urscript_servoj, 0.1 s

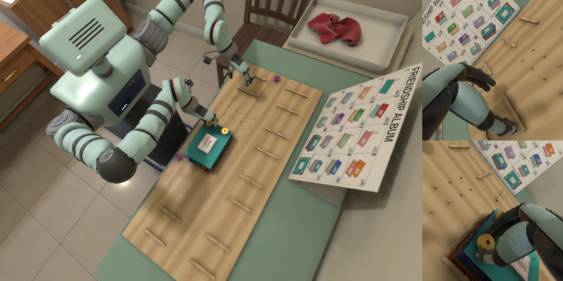R joints 125 31 -86 112 99 -102 139, 476 78 863, 0 0 -100, 100 8 0, 24, tips 13 19 105, 18 57 106, 4 56 106. L joints 138 105 -113 136 91 -71 85, 493 289 893, 0 0 -100, -100 0 0, 64, tips 13 -1 105, 18 -77 106, 4 -78 105. Torso joints 101. Base. Camera 739 -164 1551, -29 24 -93, 84 53 -13
servoj([2.1849, 0.5405, -1.4925, 1.9507, 1.7337, -1.7841, 2.4206]) # right
rq_move(178) # right
set_thumb([0.013, 0.019, 0.105]) # right
set_index([0.018, 0.057, 0.106]) # right
set_middle([0.004, 0.056, 0.106]) # right
servoj([2.4084, 1.8289, -1.9721, 2.3676, 1.5947, -1.2469, 1.4757]) # left
rq_move(54) # left
set_thumb([0.013, -0.001, 0.105]) # left
set_index([0.018, -0.077, 0.106]) # left
set_middle([0.004, -0.078, 0.105]) # left
set_torso([0.101])
set_base([0.000, 0.000, 0.0000])

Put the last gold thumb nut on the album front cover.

servoj([2.1888, 0.5736, -1.4678, 1.9775, 1.7237, -1.7735, 2.3886]) # right
rq_move(202) # right
set_thumb([0.013, 0.024, 0.105]) # right
set_index([0.018, 0.052, 0.105]) # right
set_middle([0.004, 0.051, 0.106]) # right
servoj([2.4093, 1.8296, -1.9717, 2.3707, 1.5940, -1.2494, 1.4790]) # left
rq_move(51) # left
set_base([0.000, 0.000, 0.0004])
